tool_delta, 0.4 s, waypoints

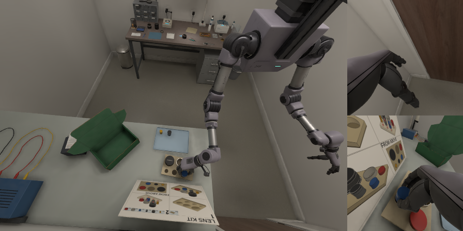R 132 882 99, -4 95 -32, -100 -1 10, 33, tips 15 21 124, 22 69 125, 5 69 125, -12 43 56, -28 40 50. L 1034 829 152, -3 99 -16, -59 11 80, 96, tips 15 12 123, 26 -105 124, 5 -106 125, -16 -106 122, -40 -102 103. Base. Camera 938, 6 86 51, 100 -7 0

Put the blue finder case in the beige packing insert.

R499501502500500500485t501510498i500495499m500495498r500500500l500500500 L500500500 B500500500
